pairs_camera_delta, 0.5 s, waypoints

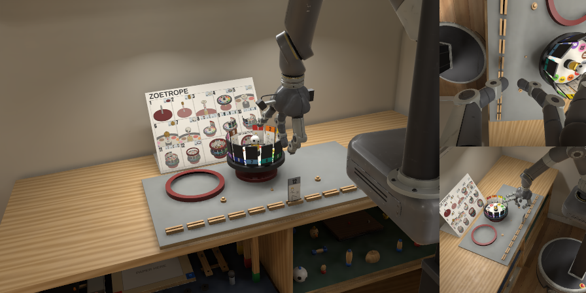R 193 -9 1128, 3 87 50, -34 -46 82, 16, tips 0 -21 175, 30 124 157, 0 19 178, -30 124 157. Base. Camera 1414, -7 -91 -40

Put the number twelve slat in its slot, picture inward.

position x=+20 y=+68 z=+3 rotation rx=+0.1 ry=+2.6 rz=+1.1 grip=-1 thumb thumb_x=+0 thumb_y=-1 thumb_z=+0 index index_x=+0 index_y=+0 index_z=+0 ring ring_x=+0 ring_y=+0 ring_z=+0 | base forward=+0 left=+0 turn_left=+0.0
